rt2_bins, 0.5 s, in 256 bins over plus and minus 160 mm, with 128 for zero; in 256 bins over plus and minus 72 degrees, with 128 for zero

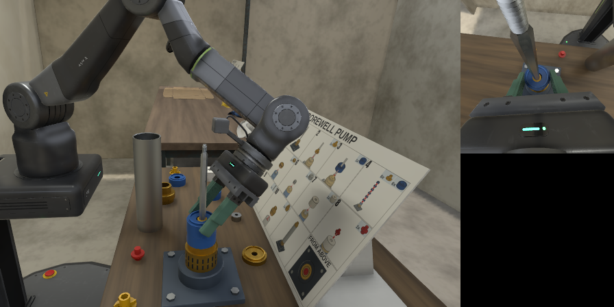R 451 -393 847, -63 -15 -76, -24 97 0, 51. Base. Camera 406 -839 1129, 18 92 -33, 98 -17 6

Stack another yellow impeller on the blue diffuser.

0 132 129 133 128 128 128 104 128 128 128
